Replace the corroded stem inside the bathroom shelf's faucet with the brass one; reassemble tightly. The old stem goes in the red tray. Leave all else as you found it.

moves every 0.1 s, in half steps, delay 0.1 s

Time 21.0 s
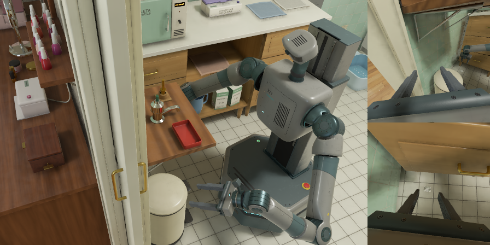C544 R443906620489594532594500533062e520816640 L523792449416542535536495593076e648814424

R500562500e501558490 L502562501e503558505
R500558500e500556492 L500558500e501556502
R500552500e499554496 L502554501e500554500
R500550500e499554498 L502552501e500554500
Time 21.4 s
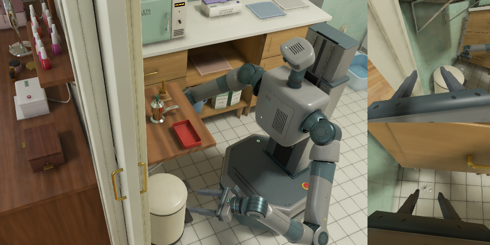C544 R443917620489594532594500533062e520826639 L523803449416542535536495593076e648824425

R500550500e499554498 L502552501e500554500
R500550500e499554498 L502552501e498554501
R500550500e501554498 L501550498e498554501
R502550501e501554498 L502550499e498554501
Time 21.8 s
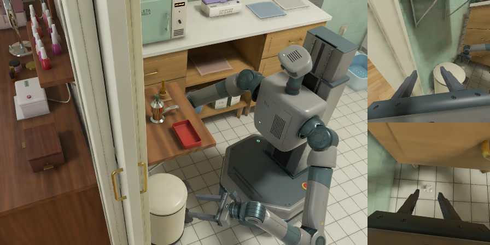C544 R443926620489594532594500533062e520835639 L523812449416542535536495593076e648833425

R502550501e501554498 L502550501e498552501
R502550501e501552498 L502550501e500552500
R500548500e499552498 L500550500e498552499
R500544500e498552499 L500546500e496550499
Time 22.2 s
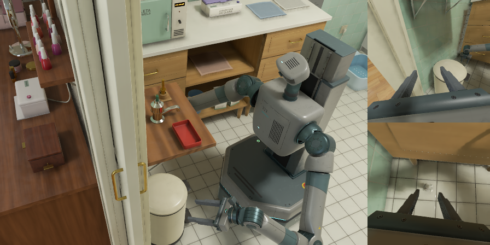C544 R444935620489594532594500533062e520844639 L523821449416542535536495593076e648842425

R500534500e499548504 L500536500e493546496
R500520500 L502520501e494530498
hold
R500500500
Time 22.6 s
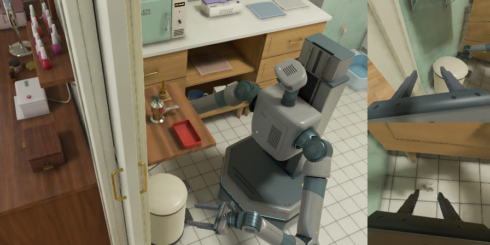C544 R443942620489594532594500533062e520852640 L523828449416542535536495593076e648850424

hold
hold
hold
R499500502
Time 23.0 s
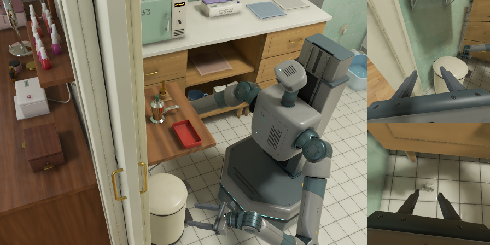C544 R443942620489594532594500533062e520852640 L523828449416542535536495593076e647850424

R495512509
R491528518
R488546528
R485558533
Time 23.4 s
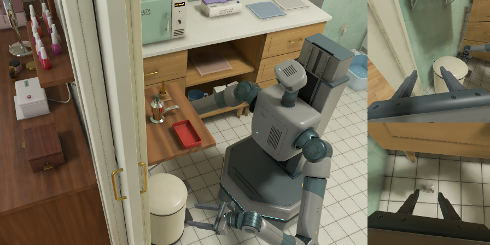C544 R442945622489594532594500533062e520853639 L523828449416542535536495593076e648850424

R487560532
R491556526499500502500e489502466
R492546521
R493538517
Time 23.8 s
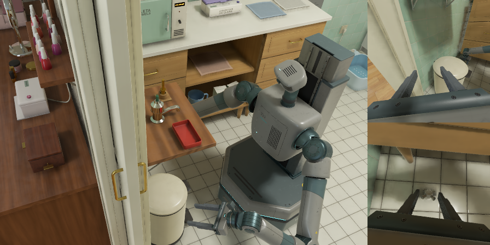C544 R440955627489594532594500533062e519854633 L523828449416542535536495593076e648850424

R497526510
hold
hold
hold
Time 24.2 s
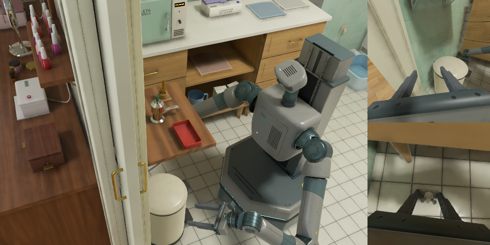C544 R440959628489594532594500533062e518854629 L523828448416542535536495593076e647850424

R499504502499500502460
R499502502499500502460
R499502502499500502460
R499502502500500500490
R499502502500500500490
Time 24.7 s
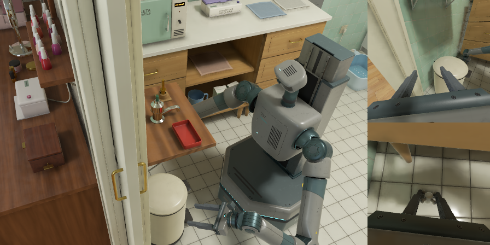C544 R440959628489594532594500533046e518854629 L523828449416542535536495593076e648850424

R499502502499500502490
hold
hold
R502500501
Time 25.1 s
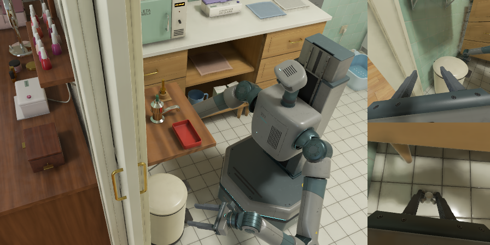C544 R439959628489594532594500533046e518854629 L523828449416542535536495593076e647850424

R504482495
R508462486502500501500
R513436475
R516422465
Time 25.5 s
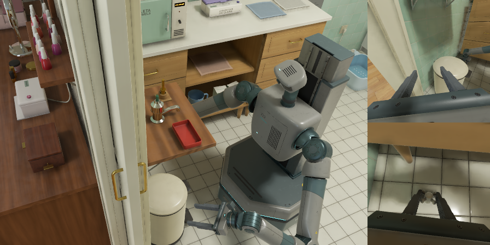C544 R440956627488594532594501533046e518854632 L523828449416542535536495593076e647850424

R518424464
R517436467
R512458480
hold
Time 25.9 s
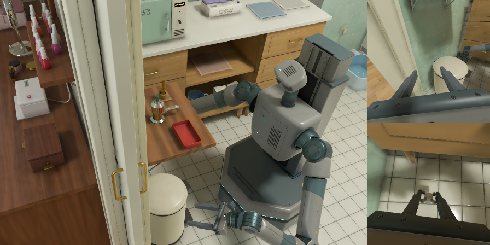C544 R443944621488594532594501533046e519851640 L523828449416542535536495593076e647850424

hold
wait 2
R501494498 L502496501
R501488498e501492498 L502490501e500492500
R500480500e501484498 L502480501e500482500
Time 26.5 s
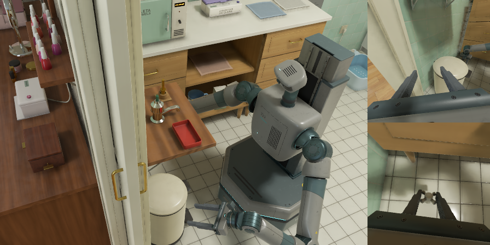C544 R443943620489594532594500533046e519850641 L523828449416542535536495593076e647850424

R500472500e501474496 L500472500e500472500
R500464500e501466496 L500464500e499466502
R500456500e501458496 L500458500e499458502
R500448500e501452498 L502448501e499452502
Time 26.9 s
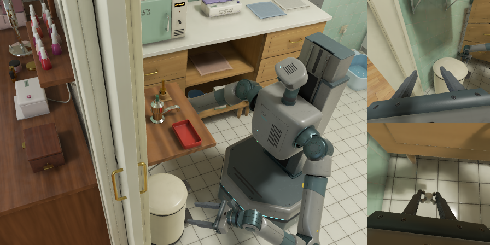C544 R443939620489594532594500533046e519847641 L523824449416542535536495593076e648846424

R500442500e500448500 L502442501e498448499
R500434500e499446504 L502436501e495444496
R500438500e499448502 L502440501e496446499
R500440500e500448500 L502442501e496448499
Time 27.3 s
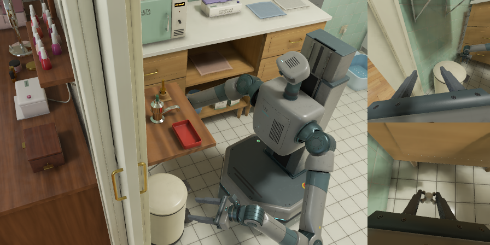C544 R443930620488594532594500533046e519838641 L523815449416542535536495593076e647838424

R502448501e501450498 L502448501e498450501
R502448501e501450498 L500448500e498450501
R500446500e501450498 L502448501e499450502
R501448498e499450496 L502448501e499450502
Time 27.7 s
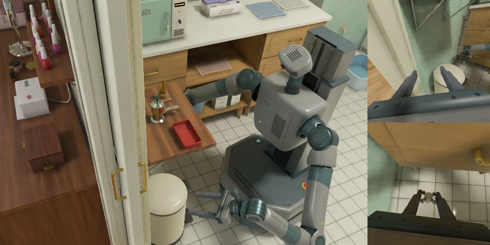C544 R443920621489594532594500533046e519829642 L523806449416542535536495593076e647829424

R500446500e499450496 L502448501e499450502
R502448499e499450496 L502448499e499450502
R500444500e501448498 L502446501e498448499
R500446500e501450498 L502446501e498450499
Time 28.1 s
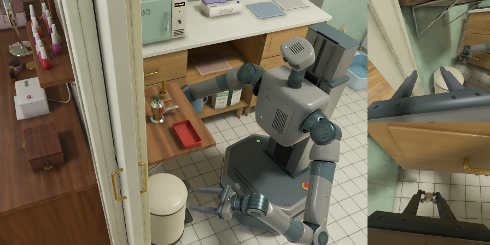C544 R443911620489594532594500533046e519820642 L523797449416542535536495593076e647820424

R500446500e499450498 L502448501e498450499
R500448500e501452498 L500450500e498452501
R502450501e501452496 L500452500e499452502
R502448501e501450496 L502448501e499450502
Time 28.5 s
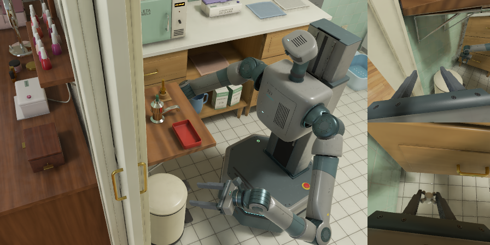C544 R443903620488594532594500533046e519812642 L523788449416542535536495593076e647811423

R502448501e499448496 L502448501e499448502
R500446500e499448496 L502446499e499448502
R500446500e499450496 L502448499e499450502
R500446500e499450496 L502448499e499450502
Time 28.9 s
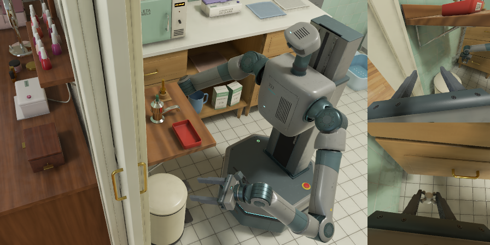C544 R443894620488594532594500533046e519803642 L523779449416542535536495593076e647802424

R502444499e501450498 L502444501e498448499
R502444501e501448498 L502444501e498448499
R502444501e499448498 L502446501e498448501
R500446500e499448496 L502448501e499450502
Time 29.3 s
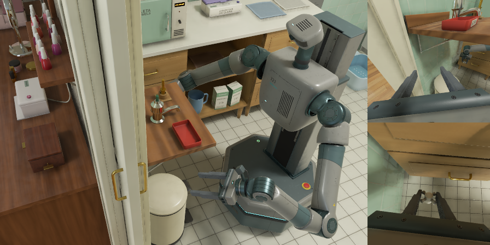C544 R443885620488594532594500533046e519794642 L523770449416542535536495593076e647794424

R500444500e499448496 L502446501e498448501
R500446500e499450496 L502448501e498448501
R500444500e499450498 L502446501e498448501
R502448501e499452496 L502448501e498450501
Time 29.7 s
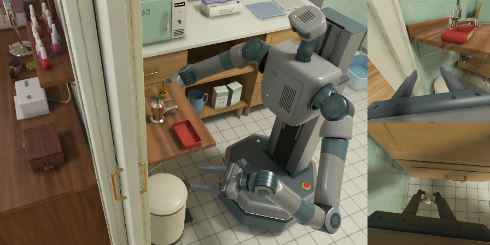C544 R443876620489594532594500533046e519785642 L523762449416542535536495593076e647785424

R502446501e499450496 L502446501e498450501
R502446501e499450496 L502446501e498448501
R500446500e499448496 L502448501e499448502
R501444498e499448496 L502446501e498448499
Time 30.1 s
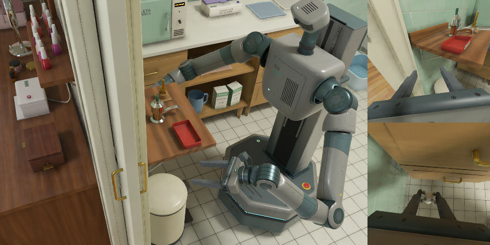C544 R443868620489594532594500533046e519776642 L523753449416542535536495593076e647776424

R501446498e499450496 L502448499e499450502
R502448499e499450496 L502448499e498450501
R502448501e499450496 L502450501e499450502
R502446501e499450496 L502446501e498448501
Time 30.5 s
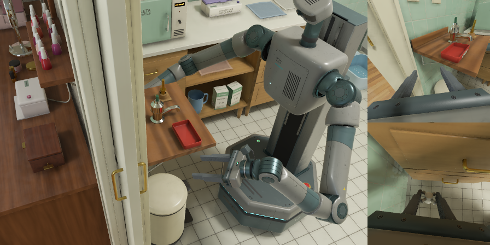C544 R443859620488594532594500533046e519768642 L523744449416542535536495593076e647767424

R502444501e499450496 L502446501e498448501
R502446501e499450496 L502446501e498448501
R502450501e500450494 L502450501e499452502
R500456500e499452489 L502458501e501454504
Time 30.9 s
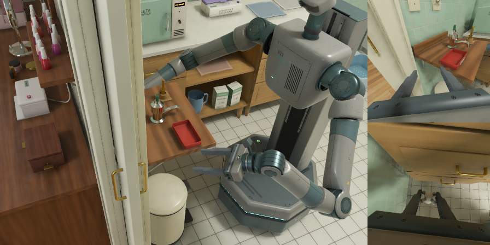C544 R443850620489594532594500533046e519759642 L523735449416542535536495593076e647758424

R500464500e499460489 L502466501e503462505
R500472500e500470492 L502474501e501472504
R502480501e500482494 L502482501e499482502
R502488501 L502488499
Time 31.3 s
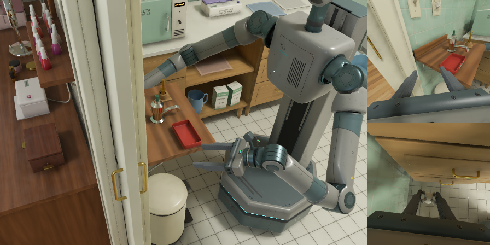C544 R443844620489594532594500533046e519752641 L523729449416542535536495593076e648752424

hold
hold
hold
L502494501
R502488501e499492498 L502488501e496492501
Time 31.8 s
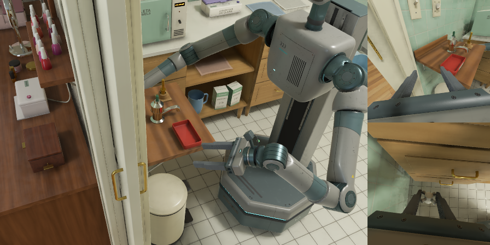C544 R443843620489594532594500533046e519751641 L523728449416542535536495593076e648750424

R502476501e499480498 L502478501e498482501
R502460501e499464496 L502462501e498466501
R502446501e499452498 L504448501e498452501
R500434500e498444499 L504436501e494442498
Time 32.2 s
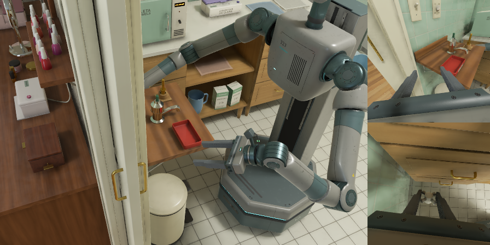C544 R443840620489594532594500533046e519748641 L522725449416542535536495593076e648748424

R500434500e498444499 L502434501e494442498
R501438498e499446498 L502440501e494444498
R502444499e499448496 L502444501e496448499
R502444499e499450498 L502446501e498448499
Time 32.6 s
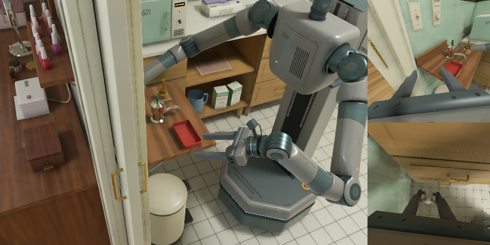C544 R443830620488594532594500533046e519738642 L523715449416542535536495593076e647738424

R502446501e499450496 L502448499e498450501
R502446501e499450496 L504448501e498450501
R502446501e499450496 L504448501e498450501
R502446501e499450496 L502448501e498450501
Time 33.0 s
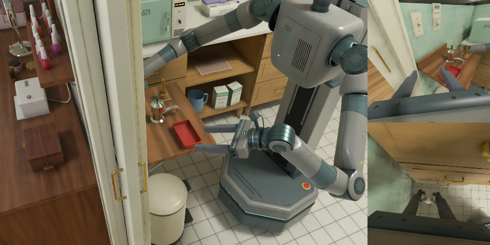C544 R443821620489594532594500533046e519730642 L523706449416542535536495593076e647729424

R502448501e500450494 L502448499e498450501
R502448501e500450494 L502448499e498450501
R502448499e500450494 L504448501e498450501
R502446499e500450494 L502448501e498450501
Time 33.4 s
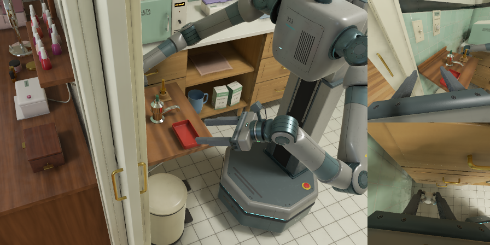C544 R443812620489594532594500533046e519721642 L523697449416542535536495593076e647721424

R502450501e498450491 L502452501e499450502
R502460501e499454487 L502460501e503456505
R502474501e499470487 L504476501e503472505
hold
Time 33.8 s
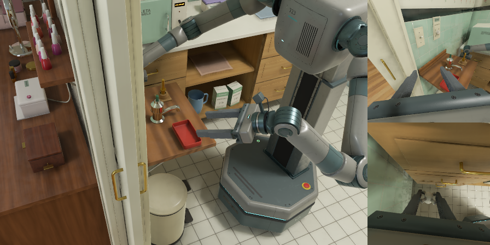C544 R443804621489594532594500533046e519712642 L522689449416542535536495593076e647712424

hold
hold
R498482493501492504500
R494470484500484508500
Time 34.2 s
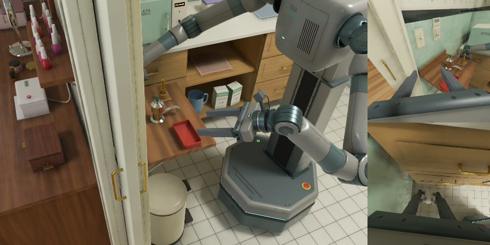C544 R443803620489594532594500533046e519711641 L523689449416542535536495593076e648711424

R490452470501472513500
R488442461502464517500
R485432456501460519500 L502496499
R486430453501458519500
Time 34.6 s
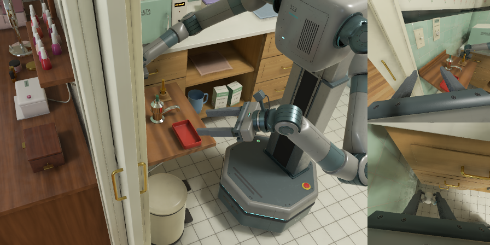C544 R441797616478593531589506545046e520709646 L523688449416542535536495593076e648711424

R486428455501458519500
R486428453501458519500
R487428451501458519500
R485428450500458521500
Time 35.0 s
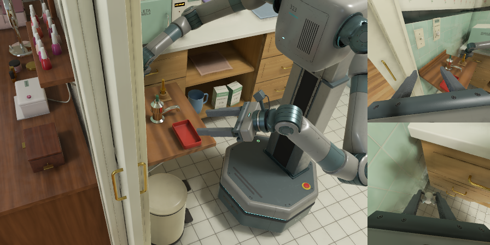C544 R439785608461589524574515566046e521705654 L523688449416542535536495593076e648710424

R487430451500458521500
R487428451500458521500
R487428451501458519500
R487428449501458519500 L501500504
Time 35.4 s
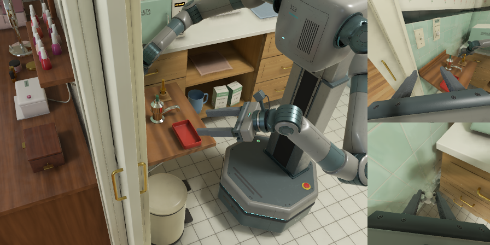C544 R436773600446583513553522582046e521700659 L523688449416542535536495593076e648710424

R487428449503458519500 L493506517499496498500
R490428447500458521500 L484514537497494495500
R492430448500458521500 L472524563496490491500
R493432448500458521500 L463534581497486489500
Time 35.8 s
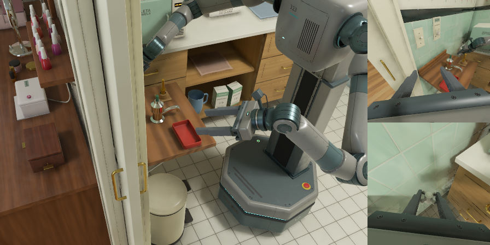C544 R434762591435576499528525593046e521695664 L521689451416543533535495594076e646711425

R496436445501458519500e495468519 L455540595495482486500
R499438444501458519500 L454544599495482486500
R504444441501458519500 L453542601495482486500
R508448440500458521500 L453542601495482486500
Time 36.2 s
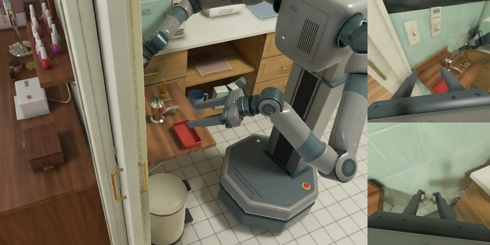C544 R432751582429568483502526596046e520690667 L514696466417550525526495596076e634715432

R511454437500456521500 L453542601494482486500
R513456437500456521500 L453542601494482486500
R518460436501456519500 L453544601494482484500
R522464434501458519500 L456542600496482484500
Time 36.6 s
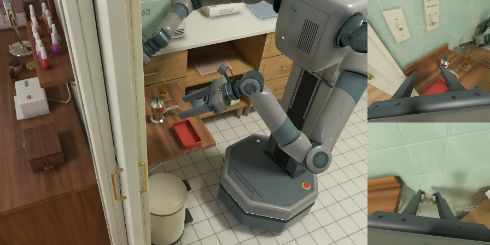C544 R433743571428560465474524594046e520687670 L505704483419557514515497599076e618719445

R525470430501458519500 L456542598495484486500
R530474429500458521500 L459540595495484486500e424496581
R532480428500458521500e498510491 L466534580495486488500e434480552
R536484429500458521500e499516487 L475524561496488491500e445470526
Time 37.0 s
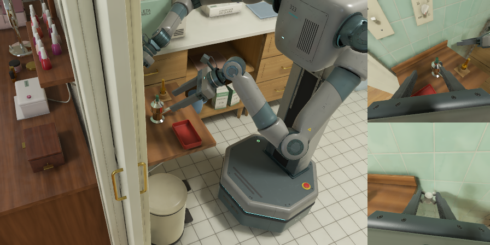C544 R437738560433553448449519584046e520686670 L497712500424565505505499600076e604721460

R539490426501458519500e500524484 L486512536e467474506
R544492425501458519500e500526479
R545494425501458519500e496524476
R545496427501460519500e490518475
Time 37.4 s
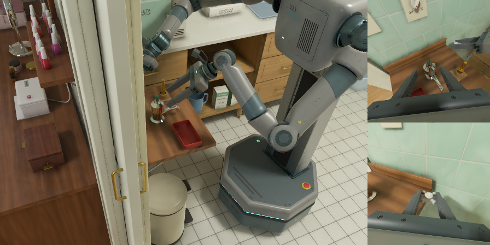C544 R443737547442546432428511569046e520689667 L493715508426568499499500600076e597717463

R540498438502464517500e486508475
R532498451500472515500e483498479
R521498470502482509500e485492486
R512498487501492504500e490494491
